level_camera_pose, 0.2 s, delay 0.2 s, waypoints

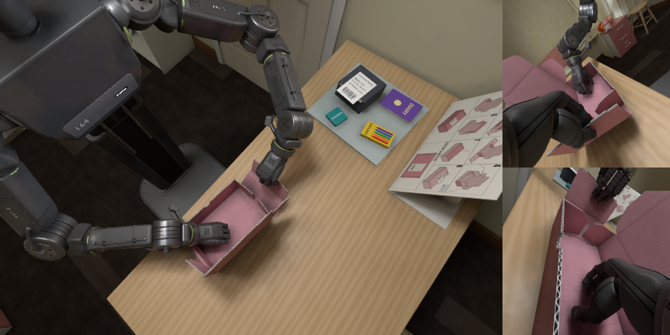R -182 874 118, 0 100 0, 99 0 15, 33, tips 13 15 104, 17 65 105, 3 55 105, -10 64 102, -23 66 92. L -19 776 267, -3 100 -5, 65 6 76, 0, tips 13 -30 104, 18 -40 103, 5 -42 105, -10 -43 102, -23 -42 92. Base. Camera 1669, -8 93 35, 100 8 0
R454719280500600500599500515033t500500500i500500500m500500500r500500500l500500500 L495694317497600495565506576000t500500500i500500500m500500500r500500500l500500500 B500500500

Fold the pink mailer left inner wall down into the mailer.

R454722280500600501599500514018t503515498i500498500m499504500 L492691313495600494565508576000t503479492i499505497m500508495r500503499l500502499 B500500501
